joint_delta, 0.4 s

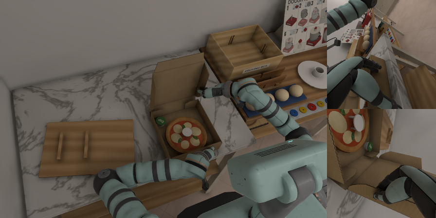R joints 44 45 -18 111 79 -70 -43, 584 -159 146, 78 0 -62, 0 100 0, 0, tips 12 34 104, 16 43 104, 5 44 104. L joints 64 31 -70 133 56 -91 60, 335 -56 44, 26 0 -97, -33 94 -9, 81, tips 13 10 103, 18 -89 104, 4 -89 105. Torso joints 221. Base. Camera 35 320 1009, 49 -28 -83, -37 -92 9

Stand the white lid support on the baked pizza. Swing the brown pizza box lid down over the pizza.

R372487529623368583457501t504526487i501486492m499493496 L500499500498500499501500t500501500i500500500m497497500
